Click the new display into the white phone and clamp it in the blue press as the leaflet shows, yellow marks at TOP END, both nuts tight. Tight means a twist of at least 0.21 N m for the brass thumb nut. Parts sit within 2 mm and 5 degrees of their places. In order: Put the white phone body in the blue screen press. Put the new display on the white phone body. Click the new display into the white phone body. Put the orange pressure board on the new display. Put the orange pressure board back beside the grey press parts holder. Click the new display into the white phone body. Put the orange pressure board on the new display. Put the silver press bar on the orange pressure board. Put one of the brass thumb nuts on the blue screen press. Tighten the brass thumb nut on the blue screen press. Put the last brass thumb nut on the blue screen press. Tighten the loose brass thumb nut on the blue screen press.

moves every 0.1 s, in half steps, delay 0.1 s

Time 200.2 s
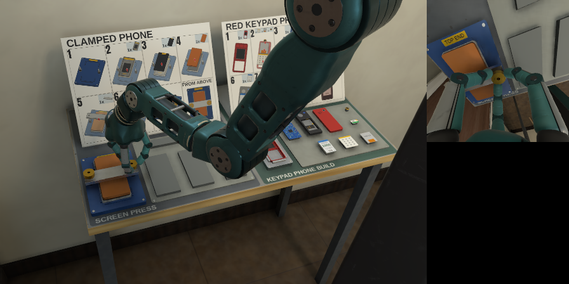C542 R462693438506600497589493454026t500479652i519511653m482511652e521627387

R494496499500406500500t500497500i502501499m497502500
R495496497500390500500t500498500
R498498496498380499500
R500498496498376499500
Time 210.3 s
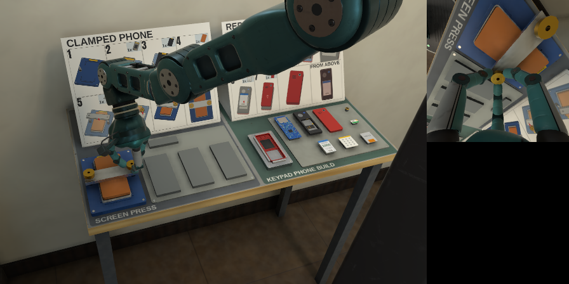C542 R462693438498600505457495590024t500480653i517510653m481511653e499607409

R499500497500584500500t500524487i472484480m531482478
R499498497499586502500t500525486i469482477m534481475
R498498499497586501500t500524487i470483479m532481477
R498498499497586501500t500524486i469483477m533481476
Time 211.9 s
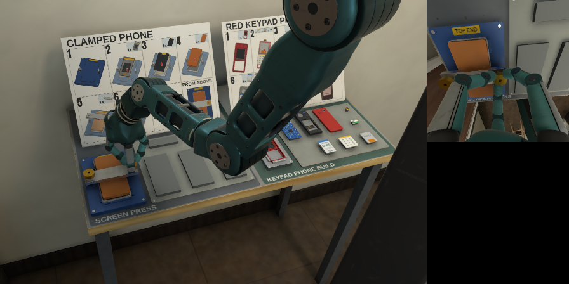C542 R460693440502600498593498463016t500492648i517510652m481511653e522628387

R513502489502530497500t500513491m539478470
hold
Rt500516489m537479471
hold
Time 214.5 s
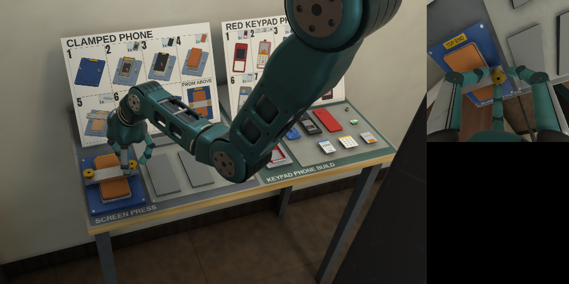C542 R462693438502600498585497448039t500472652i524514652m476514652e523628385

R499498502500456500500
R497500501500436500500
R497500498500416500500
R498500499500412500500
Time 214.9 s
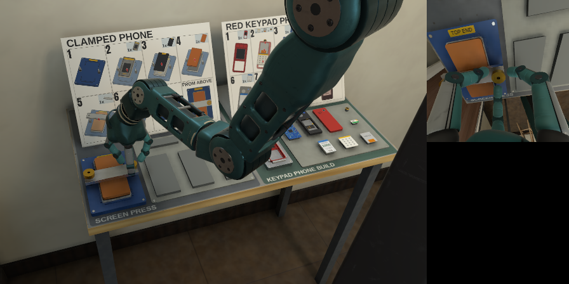C542 R461692438503600499598497482039t500472652i524514652m476514652e522627389

R500500500500420500500
R502500501500428500500
R503500499500428500500
R502500501500436500500
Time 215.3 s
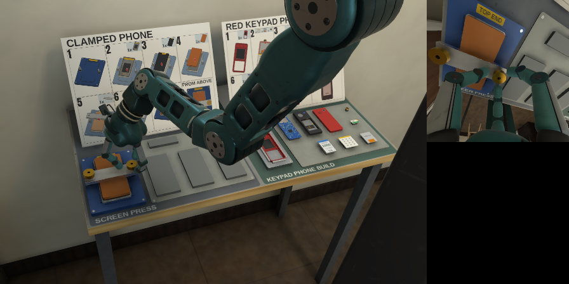C542 R461692438503600501595497532039t500472652i524514652m476514652e519625393

R502500501500446500500
R502502501498464499500
R502506501
hold
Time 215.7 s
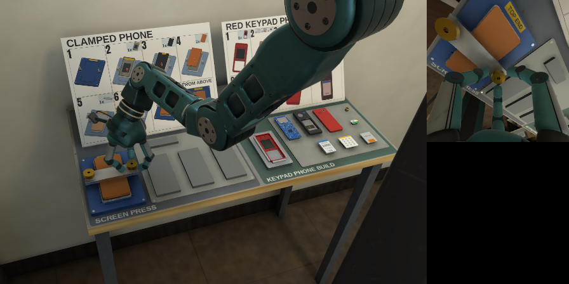C542 R462693438502600502575497566039t500472652i524514652m476514652e515621399

R500502500
hold
hold
Rt500503500i497498500m503498500
Rt500505500i496498500m504498500
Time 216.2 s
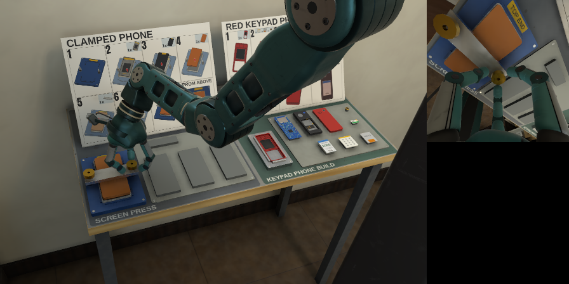C542 R462693438503600502575497566038t500473652i524514652m477514652e515621399

R499500502t500505500i496498500m504498500
Rt500505500i496498500m504498500
Rt500505500i496498500m504498500
Rt500505500i496498500m504498500
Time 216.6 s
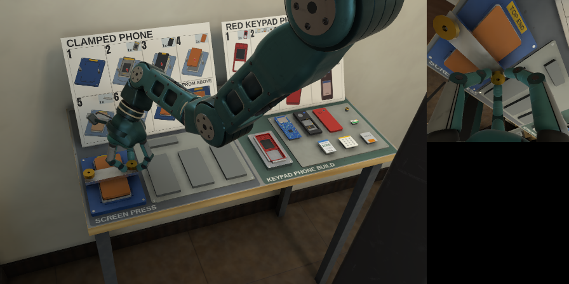C542 R462693438503600502575497566026t500479653i519511652m481511653e515621399

Rt500505500i496497500m502499500
Rt500501499i499499499
Rt500512494i485491492m516491492
Rt500522488i473485482m528484482
Ri474485483m526485482
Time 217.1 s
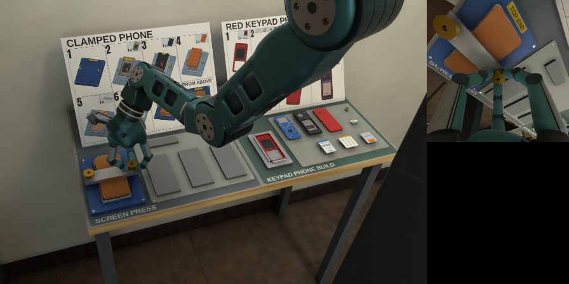C542 R462693438503600502575497566021t500482652i516509652m483510652e515621399

R500500500500502500500i475486484m525485483
R500500500500506500500t500521488i474485482m527485482
R500498500500508500500t500524486i471483479m529483479
R500498500502512501500t500527484i468482476m532481476
R500498500500520500500t500528483i467481474m534481474
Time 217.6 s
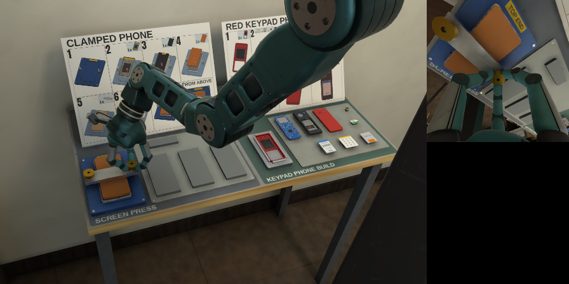C542 R462693438503600502577497563021t500482652i516509652m483510652e516622399

R498498499500528500500
R498498499500540500500
R497498501502550501500
R501498503502554501500t500525485
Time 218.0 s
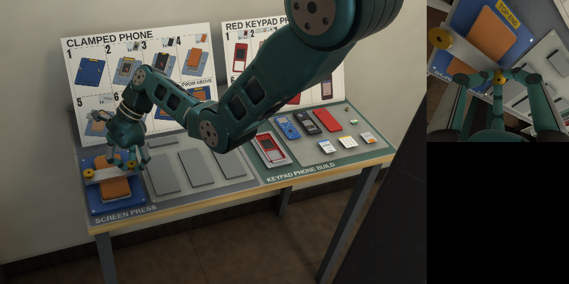C542 R461693438503600501589497545020t500484651i517510652m483510652e518624395

R503498502500554500500t500523486i465480473m535480473
R506500501500552500500
R506500501500544500500m537480471
R504500500500526500500
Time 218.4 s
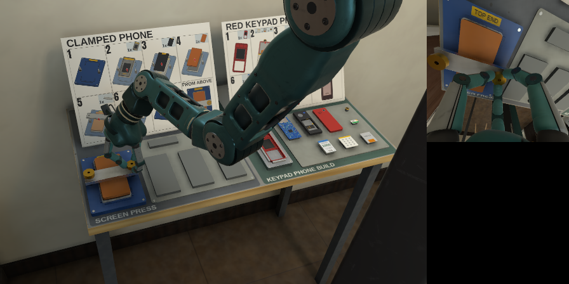C542 R461693438503600500599497511020t500484651i517510652m482510652e521626391

R504500500i465481474m536480472
Ri465481473m536481472
Ri464481473m536481472
Rt500516491i473486483m527486482
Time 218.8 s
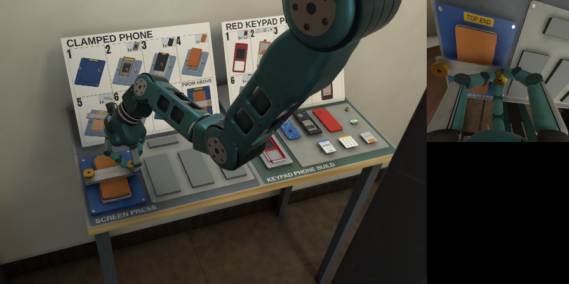C542 R461693438503600500600497504020t500486650i518510652m483510652e521626390

Rt500505498i491495497m509495497
R506494501501502498500t500499500i500500501m499500500
R506478501t500499500i501500500m499501500
R505460499502500501500t500499499i501500499m498501499
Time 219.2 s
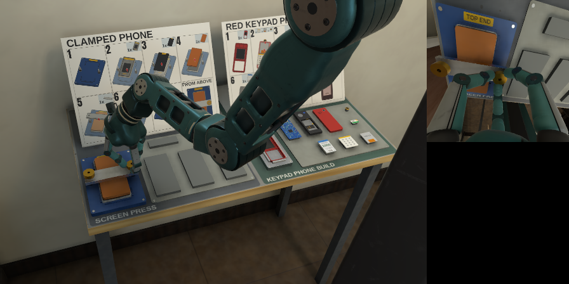C542 R461693438503600500600497503024t500483652i519511654m482511653e521626390

R504446489507494511500t500499499i501501499m498501500
R503448479515486522500t500491501i506503500m494504500
R501458466520480533500t500485501i510506500m489506500
R501470459526474538500t500481501i514508500m486508500
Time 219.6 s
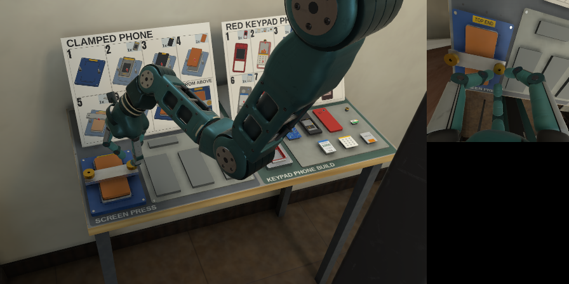C542 R462682436492599507599507509031t500478651i522513653m478513652e529630382

R502476457532472540500t500480501i516509500m484509500
R501478459535474539500
R500482461536476537500
R501484463535478535500t500497500
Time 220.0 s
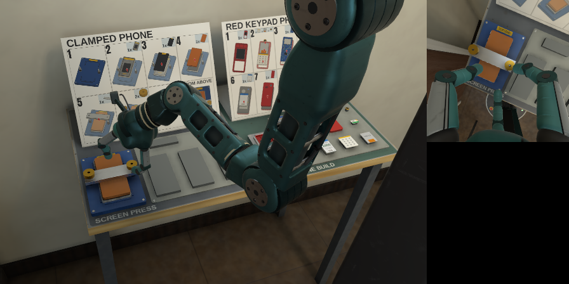C542 R461677428463590525591529531070t500457652i538522653m462522652e542633367

R500486468531482530500
R500488472527486525500
R500492477523490520500
R501494482519492516500
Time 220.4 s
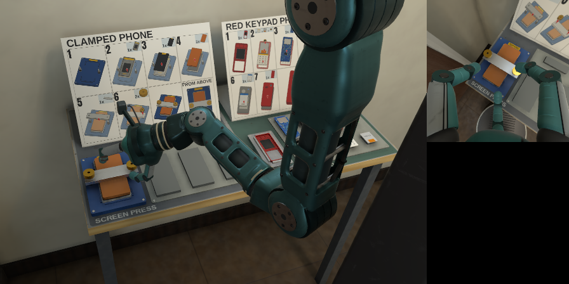C542 R460673422443573537579537549074t500455652i539523653m461523652e550632357

R500494488512494512500
R500496493508496507500
R500498496505496503500
R499500497502498501500
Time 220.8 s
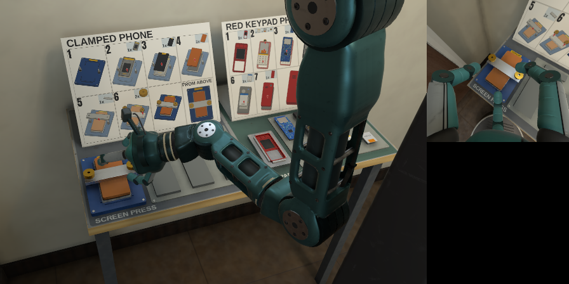C542 R460672419437566541575538555074t500455652i539523653m461523652e552632355

hold
hold
hold
hold
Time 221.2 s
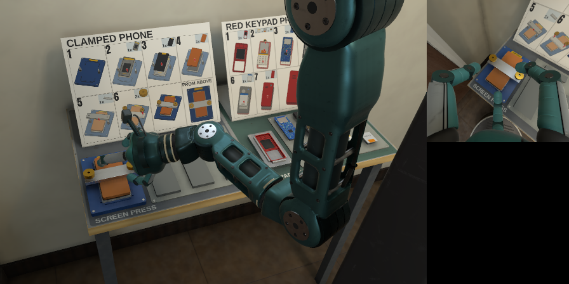C542 R460672419436565541574538555074t500455652i539523653m461523652e552632355

hold
hold
hold
hold
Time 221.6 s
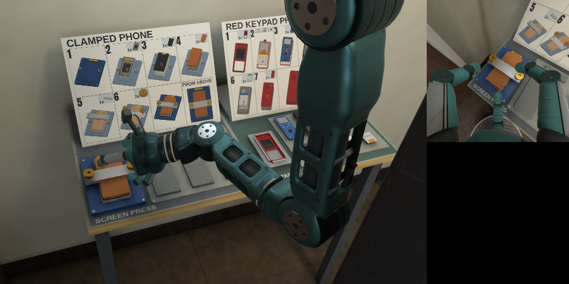C542 R460672419436565541574538555074t500455652i539523653m461523652e552632355

done
